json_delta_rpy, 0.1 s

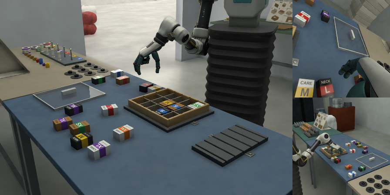R 448 -327 93, 0 -1 -100, 63 -78 0, 71, tips 15 4 124, 24 89 125, 6 90 126, -10 40 66, -22 39 60. Base. Camera 1616 297 499, -81 -44 -38, -47 88 -2

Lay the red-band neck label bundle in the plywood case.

{"arm": {"position": {"x": 1.0, "y": 0.1, "z": -0.3}, "rotation": {"roll": 0.1, "pitch": 0.0, "yaw": 0.5}}}
